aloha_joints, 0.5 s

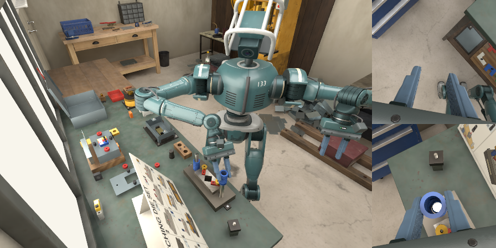R joints 97 42 -99 122 -121 62 61, 480 -69 163, 55 30 -78, 49 -87 1, 31. L joints 98 76 -73 127 -85 95 40, 387 295 250, 30 -5 -95, -19 -98 -1, 38. Torso joints 404. Base. Camera 982 -98 788, -77 -17 -61, -19 98 -3
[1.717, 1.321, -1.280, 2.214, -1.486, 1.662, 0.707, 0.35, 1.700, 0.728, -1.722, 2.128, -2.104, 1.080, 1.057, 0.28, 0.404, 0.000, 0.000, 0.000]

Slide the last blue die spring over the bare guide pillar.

[1.719, 1.321, -1.279, 2.213, -1.484, 1.664, 0.707, 0.35, 1.613, 0.721, -1.781, 2.119, -2.241, 1.029, 1.110, 0.00, 0.403, 0.000, 0.000, 0.000]
